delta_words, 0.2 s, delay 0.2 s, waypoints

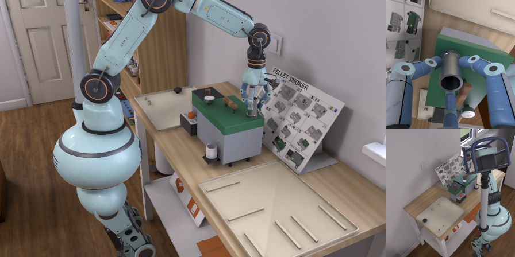R 213 552 1129, 0 100 0, -99 0 -16, 31, tips 0 -23 146, 20 12 147, -21 12 147. Base. Camera 786, 0 50 87, 100 1 0

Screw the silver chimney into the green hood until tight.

R down 1 away 1 open 15t500491500i507503500m493504500 B500500500
